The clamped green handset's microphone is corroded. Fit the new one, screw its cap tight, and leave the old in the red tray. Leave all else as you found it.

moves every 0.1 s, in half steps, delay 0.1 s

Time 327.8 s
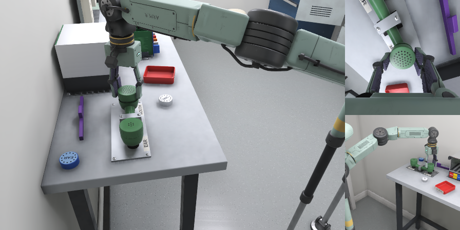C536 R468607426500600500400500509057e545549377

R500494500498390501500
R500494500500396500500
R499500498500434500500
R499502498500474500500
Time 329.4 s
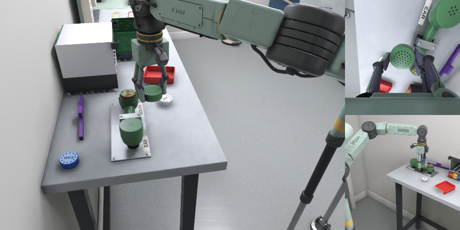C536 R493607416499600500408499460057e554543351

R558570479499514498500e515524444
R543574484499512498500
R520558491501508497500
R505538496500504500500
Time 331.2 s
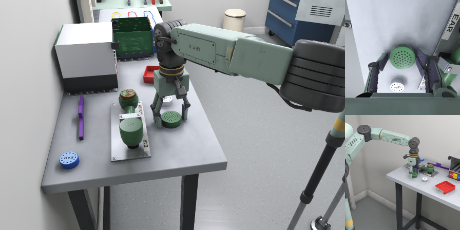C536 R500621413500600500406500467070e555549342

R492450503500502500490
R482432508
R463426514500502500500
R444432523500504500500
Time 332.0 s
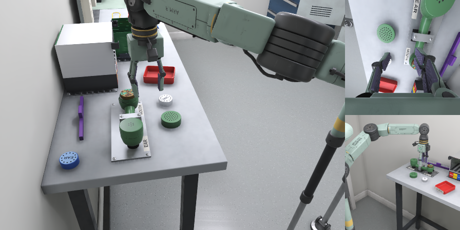C536 R477598422501600500404501472060e548546363

R430498530499504503500
R451512518499504503500
R473516509
R489510504
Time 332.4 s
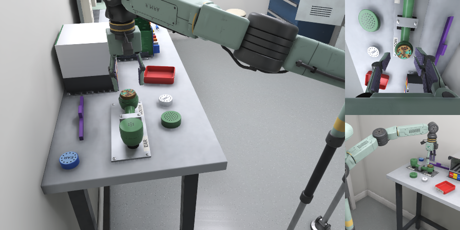C536 R468600426500600500403500474060e544551377

hold
R500502500
hold
R500508500
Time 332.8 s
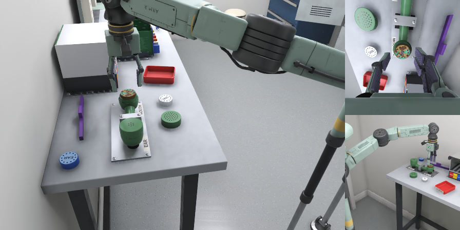C536 R468600426500600500403500474060e544551377

R500522500
R499532498
R499532498
R500522500
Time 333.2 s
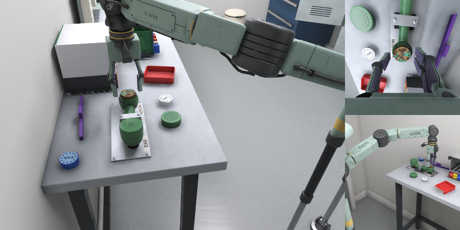C536 R468606426500600500403500474060e543553376

hold
hold
R500500500500502500479
hold
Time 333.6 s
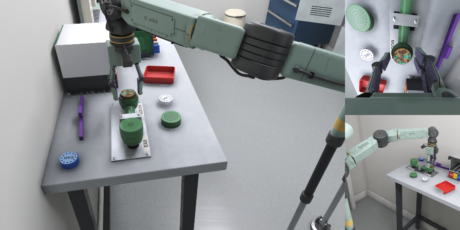C536 R468607425500600500403500475056e543554375

hold
hold
hold
hold
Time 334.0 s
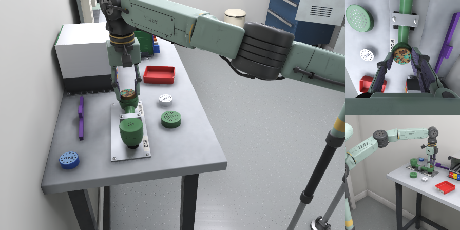C536 R468607426500600500403500475044e543554375

R500500500500500500494
hold
hold
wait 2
R500490500
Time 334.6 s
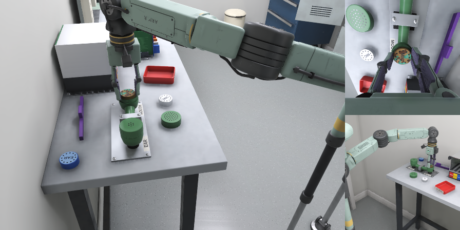C536 R468607426500600500403500475043e543554375

R501478502
R503462503
R508456510
R519466532
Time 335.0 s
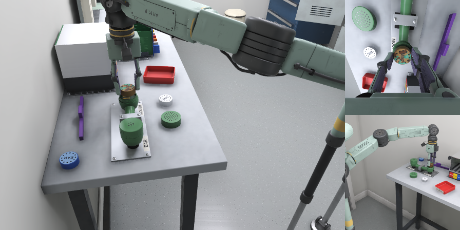C536 R469600426500600500403500475043e544551377

R533484556500502500500
R540500577500504500500
R545510591
R543514597499504498500
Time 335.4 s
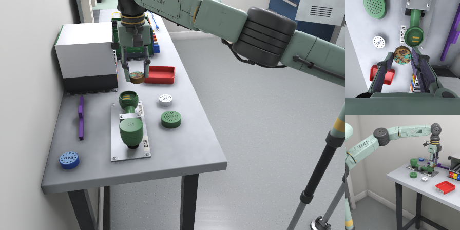C536 R478599444500600500403500477043e544549382

R540516601
R535516600502504499500
R536518602
R533522599501504502500
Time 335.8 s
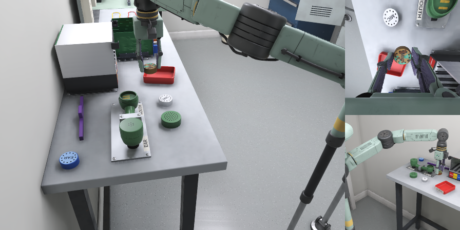C536 R485602463500600500402500479043e544551396

R530528591
R522530566500502500500
R513530540502502499500
R505520515502502499500
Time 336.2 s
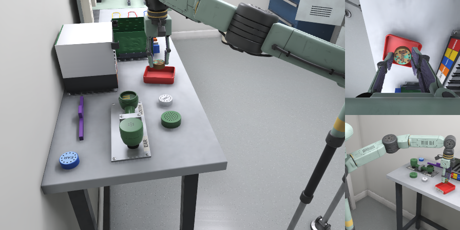C536 R489608478500600500402500481043e545555407

hold
hold
hold
R499512503
R497526505
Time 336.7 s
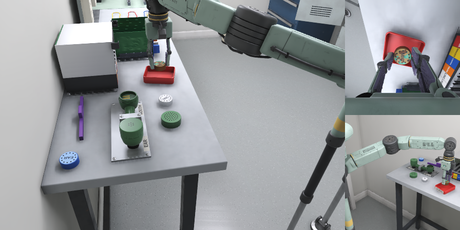C536 R490610478500600500402500481043e545556407

R497536505
R499538504
R501532502
R500520500
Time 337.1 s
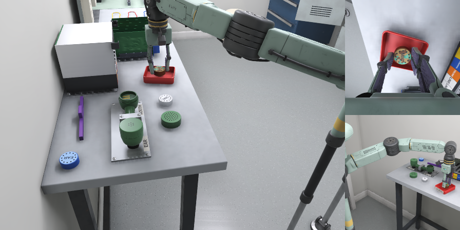C536 R490617479500600500402500481043e544559407

R499510498
hold
hold
R500500500500500500511
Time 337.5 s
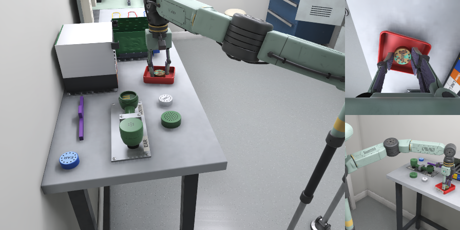C536 R489619479500600500402500481043e544560407

hold
hold
hold
hold
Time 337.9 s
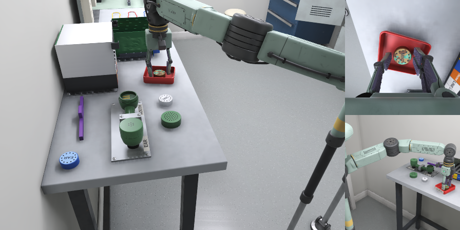C536 R489619479500600500402500481055e544560407

hold
R500488500500500500505
R500466500
R501444491500502500500
R504426473
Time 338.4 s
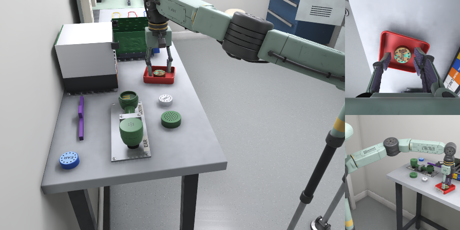C536 R489614479500600500402500482060e545557407

R508430447500502500500
R511452418500504500500
R513486399
R514510390499504498500
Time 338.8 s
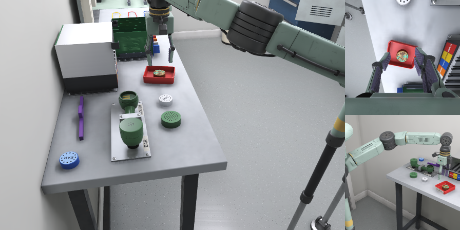C536 R491602466499600500401499484059e544548390

R515526394499506498500
R517534398
R512536416499504498500
R508538442499504498500
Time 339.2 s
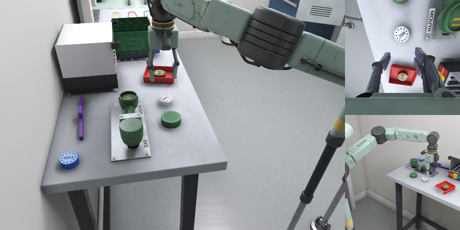C536 R495608444499600500401499487059e547547367

R505530471
hold
hold
R500500500
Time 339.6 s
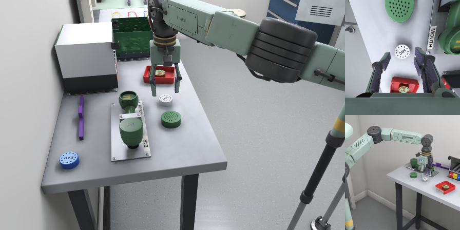C536 R496612438500600500401500488060e547549364

hold
R500510500
R500526500
R500534500
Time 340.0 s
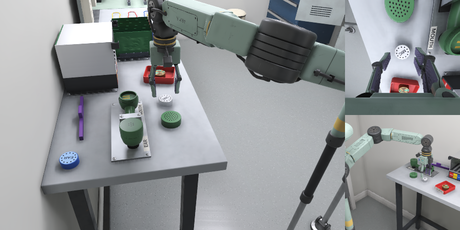C536 R496616438500600500401500488059e546550364

R500534500
R500522500
hold
R500502500
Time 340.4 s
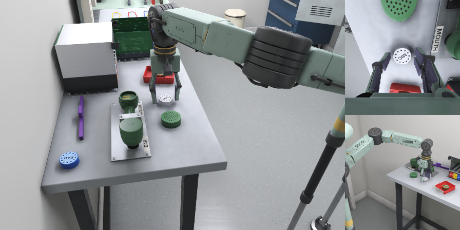C536 R496620438500600500401500488060e546552364

R500500500500500500479
hold
hold
hold
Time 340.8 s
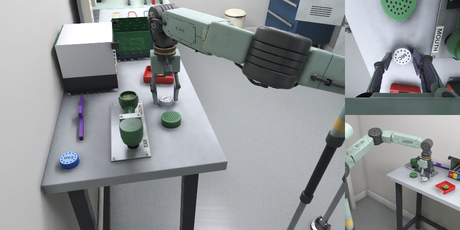C536 R496620438500600500401500488045e546552364

hold
hold
hold
hold
R499480498
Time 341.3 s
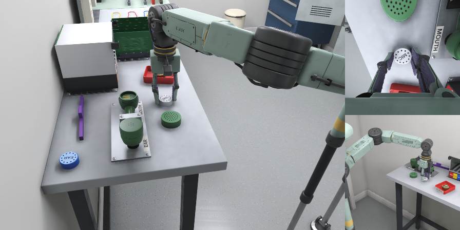C536 R496620438500600500401500488043e546552364

R495458497500498500500
R480434490500494500500
R461424483500492500500
R441432473500492500500
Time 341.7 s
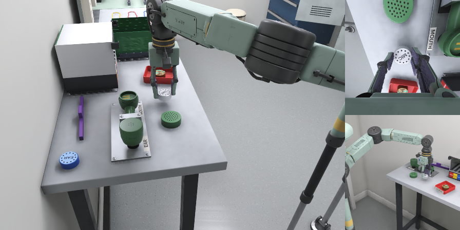C536 R491607436500600500401500485043e547547365

R424448466500492500500
R413464461500490500500
R416480463499490503500
R433500470499492503500
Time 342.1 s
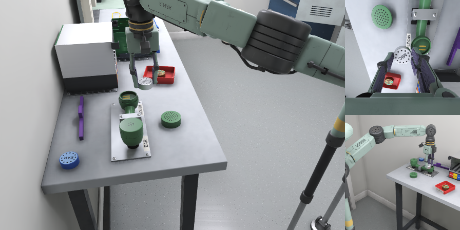C536 R477599429501600501402501479043e545549374

R455516479499494503500
R475524489499496503500
R491524497
hold
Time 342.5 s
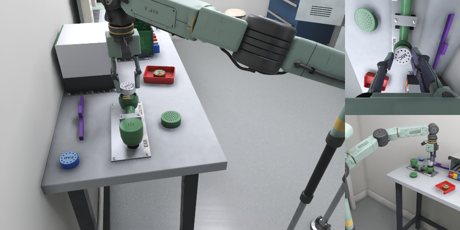C536 R468602426500600500403500475043e543552377

R500506500
hold
hold
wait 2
R503502501
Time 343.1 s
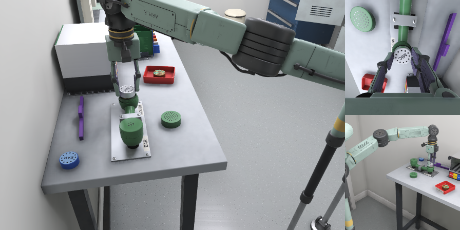C536 R468604426500600500403500475043e543552376

R503506501
R500508500
R499510498
R500510500
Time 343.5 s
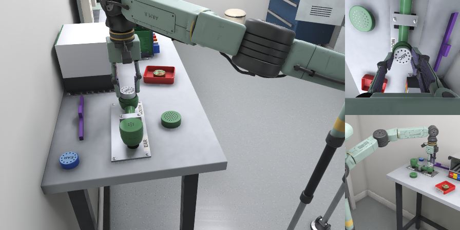C536 R468605426500600500403500475043e543553376

R500510500
R500508500
hold
hold
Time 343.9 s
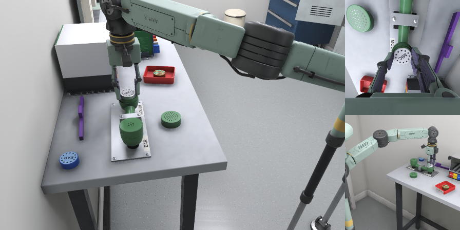C536 R468607426500600500403500475043e543553375

hold
R501500502500500500513
hold
hold
hold
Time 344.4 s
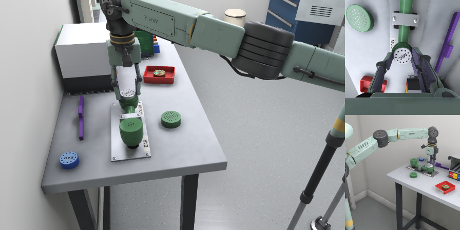C536 R468607426500600500403500475056e543553375

hold
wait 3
R500490500500500500518
R501474497
R513462494
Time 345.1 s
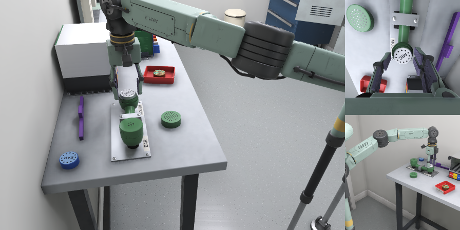C536 R468605426500600500403500475059e543552376

R532460487
R552474479
R572492470500502500500
R585508463e534480405
